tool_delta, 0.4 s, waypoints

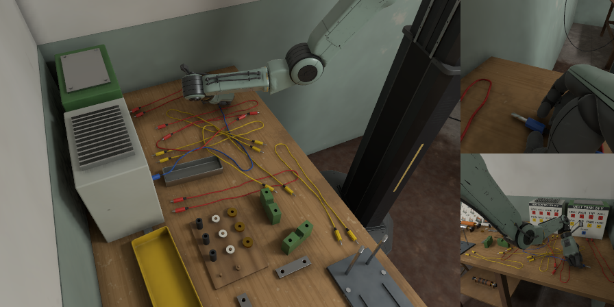R -64 816 1023, -22 86 47, 90 0 43, 12, tips 22 34 129, 23 79 130, 8 52 90, -13 49 80. Base. Camera 827, 0 74 67, 100 1 0

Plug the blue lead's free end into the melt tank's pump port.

R494500511500500500501t500500500i499501500m499500500r500500500 B500500500
